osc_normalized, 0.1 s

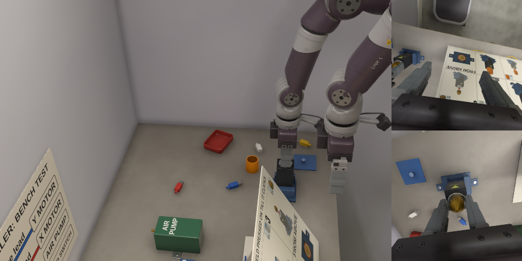R 440 -131 132, 0 0 -100, -2 100 0, 36. L 336 99 298, 0 0 -100, 0 100 0, 94. Base. Camera 459 957 1088, 16 -77 -62, -99 -15 -7

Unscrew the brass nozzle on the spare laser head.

[0.000, 0.000, 0.000, -0.001, 0.001, -0.338, 0.24, 0.000, 0.000, 0.000, 0.000, 0.000, 0.000, -1.00, 0.000, 0.000, 0.000]
